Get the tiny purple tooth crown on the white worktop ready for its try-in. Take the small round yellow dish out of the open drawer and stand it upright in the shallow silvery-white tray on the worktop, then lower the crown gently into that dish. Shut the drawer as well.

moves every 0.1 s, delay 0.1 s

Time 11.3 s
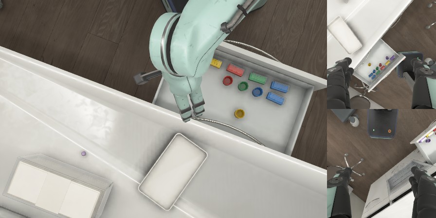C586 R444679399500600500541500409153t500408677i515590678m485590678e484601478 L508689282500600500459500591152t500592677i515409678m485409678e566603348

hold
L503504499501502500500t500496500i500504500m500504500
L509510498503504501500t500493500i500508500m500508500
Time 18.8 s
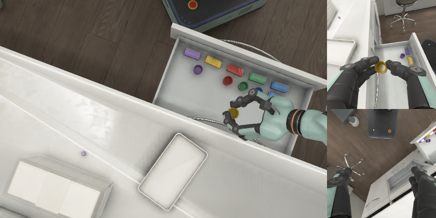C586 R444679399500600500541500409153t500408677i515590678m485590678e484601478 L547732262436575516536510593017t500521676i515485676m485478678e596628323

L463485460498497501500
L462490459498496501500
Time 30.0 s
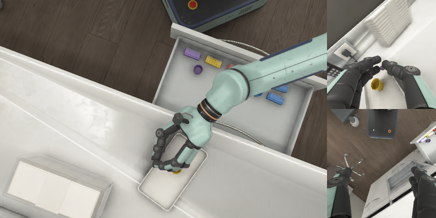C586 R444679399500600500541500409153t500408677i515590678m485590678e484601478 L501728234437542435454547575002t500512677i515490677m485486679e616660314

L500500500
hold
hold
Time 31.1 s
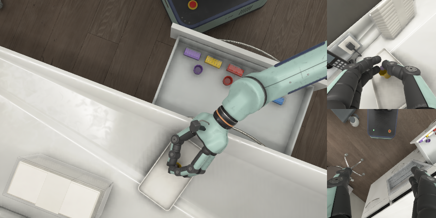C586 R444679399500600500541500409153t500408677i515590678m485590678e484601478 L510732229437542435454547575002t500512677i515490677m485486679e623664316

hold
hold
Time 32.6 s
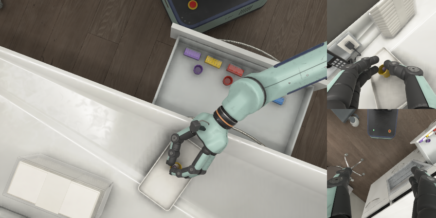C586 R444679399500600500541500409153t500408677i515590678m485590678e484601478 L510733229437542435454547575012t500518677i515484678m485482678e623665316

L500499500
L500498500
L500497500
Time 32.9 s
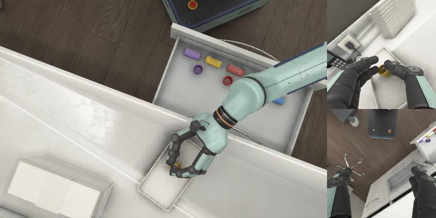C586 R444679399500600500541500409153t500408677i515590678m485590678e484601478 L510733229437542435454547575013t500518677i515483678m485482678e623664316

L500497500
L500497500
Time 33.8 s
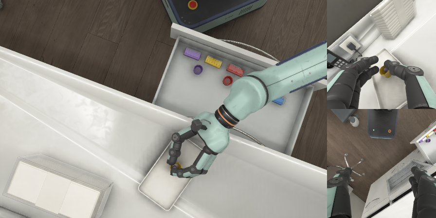C586 R444679399500600500541500409153t500408677i515590678m485590678e484601478 L512728231438543434453547575013t500518677i515483678m485482678e624659318

L498495542508493494500
L494502554511490492500e470443512
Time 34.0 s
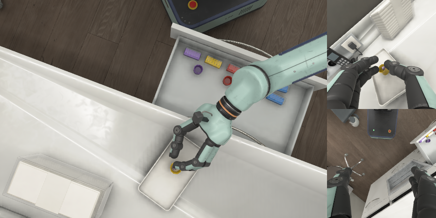C586 R444679399500600500541500409153t500408677i515590678m485590678e484601478 L512727242444550434451544575013t500518677i515483678m485482678e620649321

L493505560511488491500e462446511
L493508563511486491500e457453509
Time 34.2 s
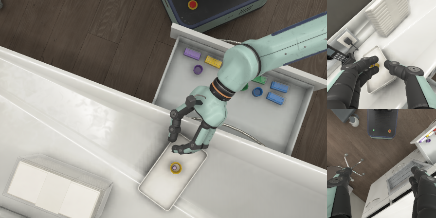C586 R444679399500600500541500409153t500408677i515590678m485590678e484601478 L511728252451557434448542574013t500518677i515483678m485482678e614638323

L494511562509486491500e454463506
L494514558508487491500e455476500
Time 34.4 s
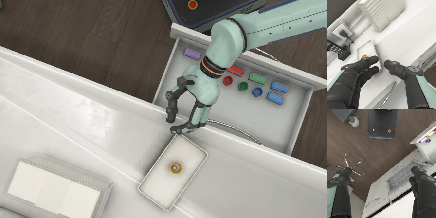C586 R444679399500600500541500409153t500408677i515590678m485590678e484601478 L510731265461563433443540571013t500518677i515483678m485482678e605631324

L494516553508487491500e457487495
L494519549508488492500e460499489
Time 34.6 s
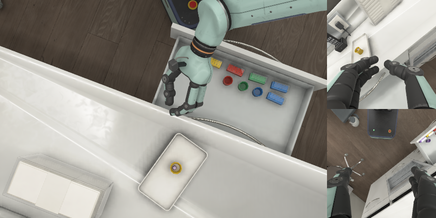C586 R444679399500600500541500409153t500408677i515590678m485590678e484601478 L509735279474570434438540567013t500518677i515483678m485482678e596628323

L495520547507489493500e462509485
L495521545506489493500e459512483
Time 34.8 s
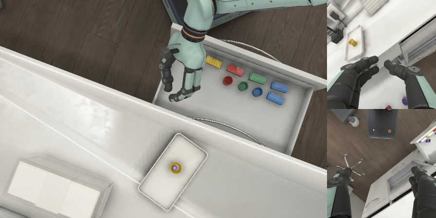C586 R444679399500600500541500409153t500408677i515590678m485590678e484601478 L508738286480573435435540565013t500518677i515483678m485482678e589629320

L495521544506490492500e454513485
L495521543505490492500e451513488
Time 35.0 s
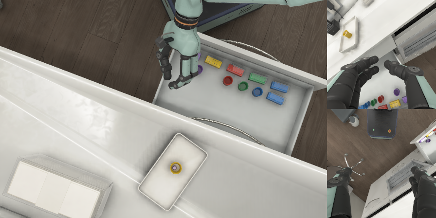C586 R444679399500600500541500409153t500408677i515590678m485590678e484601478 L508744298490577437432541561013t500518677i515483678m485482678e580632317

L497520543504490492500e448513491
L498518543504491492500e446513496
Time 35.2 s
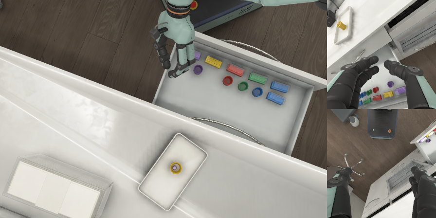C586 R444679399500600500541500409153t500408677i515590678m485590678e484601478 L507747304497578438431543558013t500518677i515483678m485482678e569635315

L499517543503491491500e445512499
L501517544502491491500e442514503
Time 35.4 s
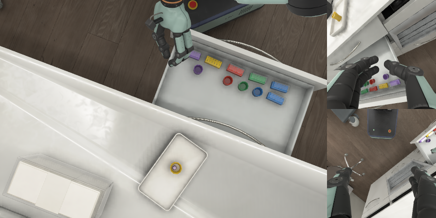C586 R444679399500600500541500409153t500408677i515590678m485590678e484601478 L508751313505580440430546554013t500518677i515483678m485482678e558637315

L503517545501492491500e441514507
L506517546500492492500e440514512
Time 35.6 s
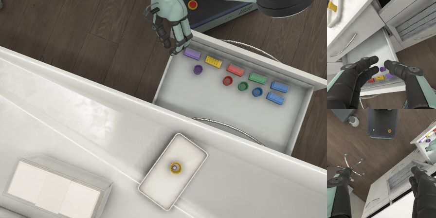C586 R444679399500600500541500409153t500408677i515590678m485590678e484601478 L508754323514579441430550551013t500518677i515483678m485482678e546640316

L509518546498493492500e437517516
L511519546497494491500e436521520
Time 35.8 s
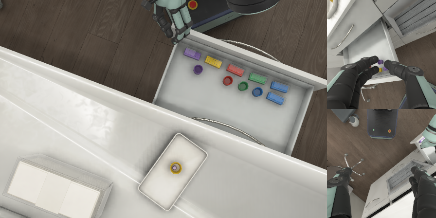C586 R444679399500600500541500409153t500408677i515590678m485590678e484601478 L511758332521578440430554546013t500518677i515483678m485482678e533644320

L515524545496495492500e434528526
L520530543495497492500e433536532
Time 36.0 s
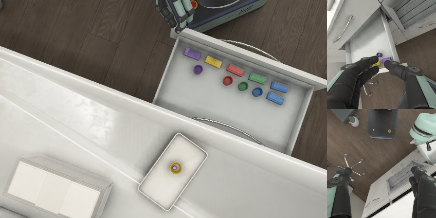C586 R444679399500600500541500409153t500408677i515590678m485590678e484601478 L514763342528574439432560542013t500518677i515483678m485482678e519649325

L524534537493499493500e436544534
L525538526493500495500e447550532
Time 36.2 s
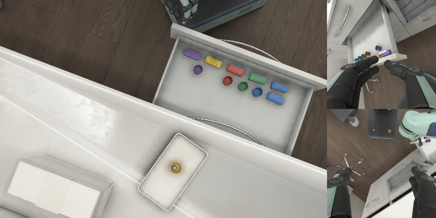C586 R444679399500600500541500409153t500408677i515590678m485590678e484601478 L519770350532569435435565538013t500518677i515483678m485482678e504658332

L525540518493502497500e455550532
L524540509494503499500e465549530
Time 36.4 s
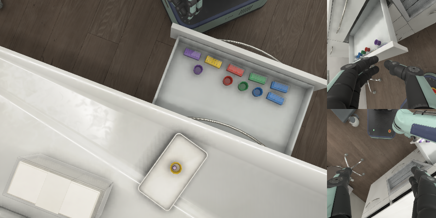C586 R444679399500600500541500409153t500408677i515590678m485590678e484601478 L524778353533565431437569535013t500518677i515483678m485482678e494670340

L522538501494503500500e475548525
L513526492496502500500e491532508
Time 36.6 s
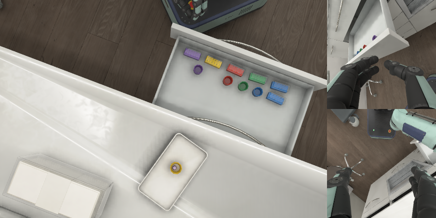C586 R444679399500600500541500409153t500408677i515590678m485590678e484601478 L529786354531561427438571533013t500518677i515483678m485482678e488680346

R500500500 L502512486e504510493
L497502488500501500500e507498489
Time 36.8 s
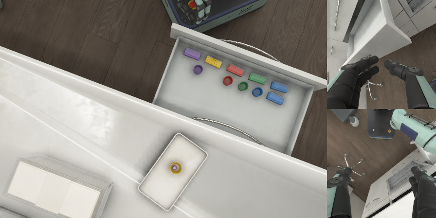C586 R444679399500600500541500409153t500408677i515590678m485590678e484601478 L530789351531560426438572532013t500518677i515483678m485482678e489683345

hold
hold
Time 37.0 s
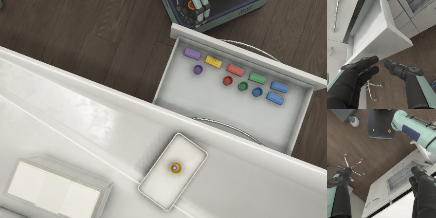C586 R444679399500600500541500409153t500408677i515590678m485590678e484601478 L530789349530560426438572533013t500518677i515483678m485482678e490683344

hold
L498500495
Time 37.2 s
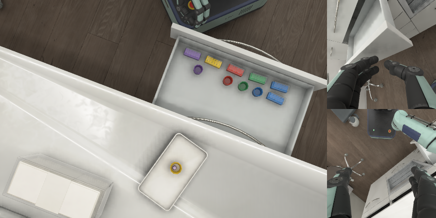C586 R444679399500600500541500409153t500408677i515590678m485590678e484601478 L530789349530560426438572533013t500518677i515483678m485482678e490683343

L496500489
L494500485
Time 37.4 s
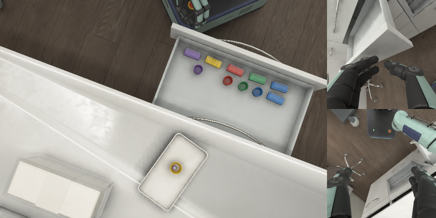C586 R444679399500600500541500409153t500408677i515590678m485590678e484601478 L529789347530560426438572533013t500518677i515483678m485482678e491682342

L494500483
L492500479e515495482
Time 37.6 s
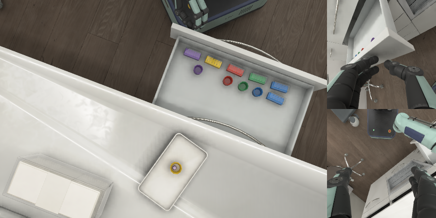C586 R444679399500600500541500409153t500408677i515590678m485590678e484601478 L527789343531560426438572533012t500518677i515484678m485482678e493680339

L489501473499501500500e518495478
L487501466498502501500e519494479
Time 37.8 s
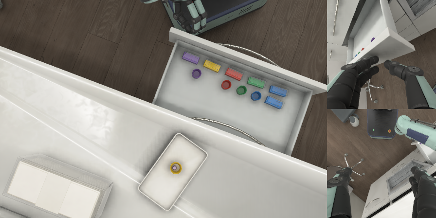C586 R444679399500600500541500409153t500408677i515590678m485590678e484601478 L526789339530560426438572532012t500518677i515484678m485482678e497679335

L485501461497502501500e520493479
L483501455496503501500i500498501e521495480
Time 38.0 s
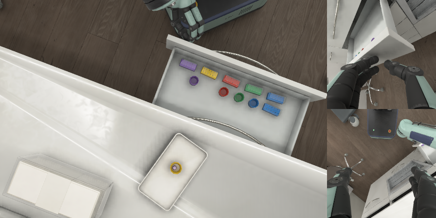C586 R444679399500600500541500409153t500408677i515590678m485590678e484601478 L523790331529558424438572532012t500518677i515484678m485482678e501678331

L482501452495503501500e520497482
L481500451494504501500e519498483
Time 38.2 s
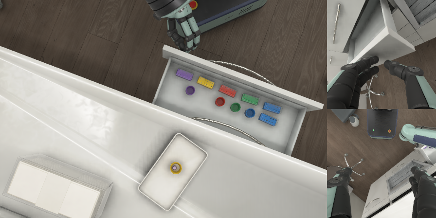C586 R444679399500600500541500409153t500408677i515590678m485590678e484601478 L519790322528556422439573530012t500518677i515484678m485482678e505677327

L481500451494504500500e519499483
L481500450495504500500
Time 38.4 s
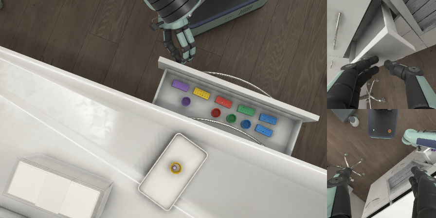C586 R444679399500600500541500409153t500408677i515590678m485590678e484601478 L516790312526552419439574529012t500518677i515484678m485482678e508677323

L481500450496504501500i500497501
L482499453497503501500e521500485
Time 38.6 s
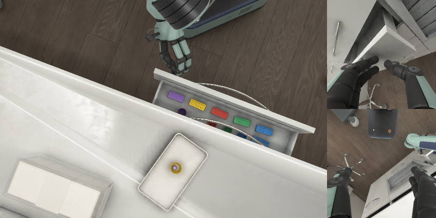C586 R444679399500600500541500409153t500408677i515590678m485590678e484601478 L512790302524550417440575528012t500518677i515484678m485482678e512677320

L483499456498502501500e520500486
L485499461e518499488
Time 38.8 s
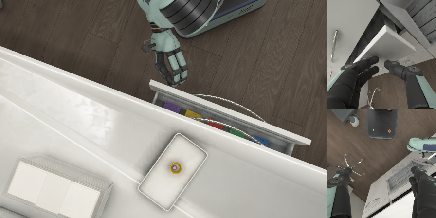C586 R444679399500600500541500409153t500408677i515590678m485590678e484601478 L509790293523549416440575527012t500518677i515484678m485482678e516677317

L487499466i500496501e513500492
L489499473e510501494
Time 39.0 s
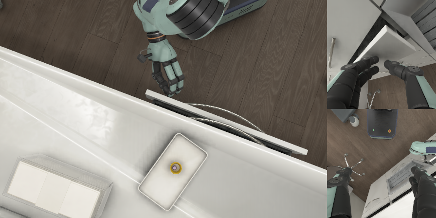C586 R444679399500600500541500409153t500408677i515590678m485590678e484601478 L505790284523549416440575527012t500518677i515484677m485482678e519677316

L491499478i500496502e510501494
L493499482i500496502e508502495
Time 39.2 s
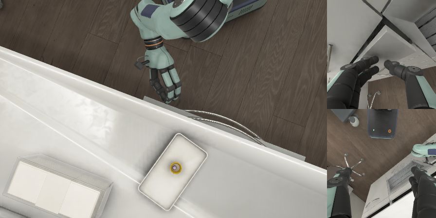C586 R444679399500600500541500409153t500408677i515590678m485590678e484601478 L504790281523549416440575527013t500518677i515483678m485482678e521677314

L494499485i500496502e505502497
L495500489e505501497
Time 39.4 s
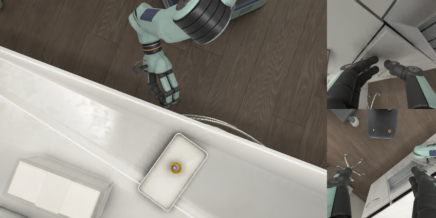C586 R444679399500600500541500409153t500408677i515590678m485590678e484601478 L503790278523549416440575527014t500518677i515481679m485482678e522677314

L497500492i500501500
L498500496i500502499
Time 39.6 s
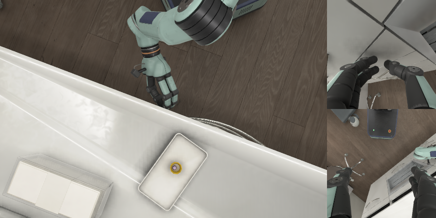C586 R444679399500600500541500409153t500408677i515590678m485590678e484601478 L502790276522549416440575527014t500518677i515480679m485482678e523678313

Li500503499
hold
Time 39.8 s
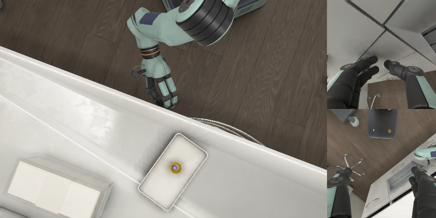C586 R444679399500600500541500409153t500408677i515590678m485590678e484601478 L502790276522549416440575527013t500518677i515482679m485482678e523678313

Li500502499
L501499499
L500500498
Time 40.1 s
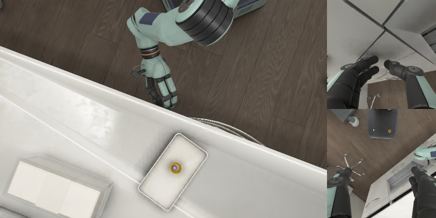C586 R444679399500600500541500409153t500408677i515590678m485590678e484601478 L502790276522549416440575527013t500518677i515483678m485482678e523678313

L499500497
L498500497499500500500i500499501
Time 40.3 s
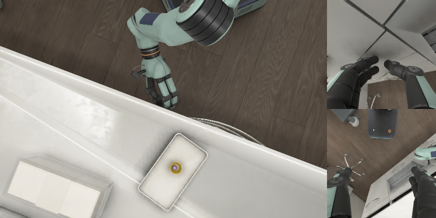C586 R444679399500600500541500409153t500408677i515590678m485590678e484601478 L502790275522549416440575527012t500518677i515484677m485482678e523678313

hold
hold
